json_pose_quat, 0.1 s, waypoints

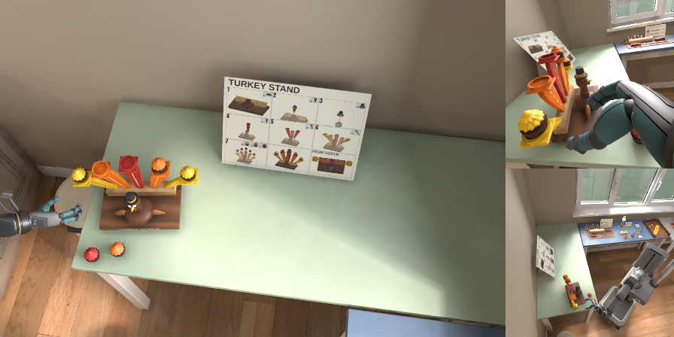R 531 -225 151, 51 -63 -59, -78 -62 -2, 57, tips 12 4 105, 18 74 105, 3 75 105. Base. Camera -206 -438 1474, 39 -20 -90, -49 -87 -2
{"arm": {"position": [0.531, -0.225, 0.151], "rotation": [0.189, 0.800, -0.393, 0.412], "gripper": 0.057, "thumb": [0.012, 0.004, 0.105], "index": [0.018, 0.074, 0.105], "middle": [0.003, 0.075, 0.105]}, "base": [0.000, 0.000, 0.000]}

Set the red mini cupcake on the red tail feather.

{"arm": {"position": [0.463, -0.196, 0.106], "rotation": [0.187, 0.799, -0.382, 0.425], "index": [0.017, 0.074, 0.105]}}
